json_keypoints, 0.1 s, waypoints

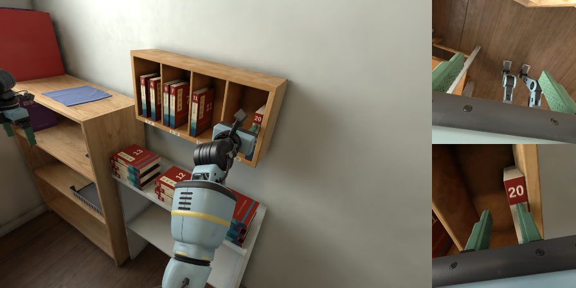R 702 -542 419, 99 -14 0, -14 -99 -1, 36. L 505 249 222, 0 0 -100, 0 -100 0, 110. Base. Camera 128 -628 685, 82 25 -52, 36 -93 12
{"right": {"points": [583.3, -525.3, 418.1, 706.1, -514.9, 418.9, 698.1, -570.0, 418.2]}, "left": {"points": [504.8, 248.7, 342.1, 504.8, 183.7, 222.0, 504.8, 313.7, 222.1]}, "base": [0.0, 0.0, 0.000]}

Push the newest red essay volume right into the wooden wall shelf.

{"right": {"points": [591.2, -525.0, 417.4, 714.0, -515.4, 418.6, 705.6, -570.5, 418.3]}, "left": {"points": [505.3, 248.1, 342.1, 505.3, 183.1, 222.1, 505.3, 313.1, 222.1]}, "base": [0.1, 0.2, 0.000]}
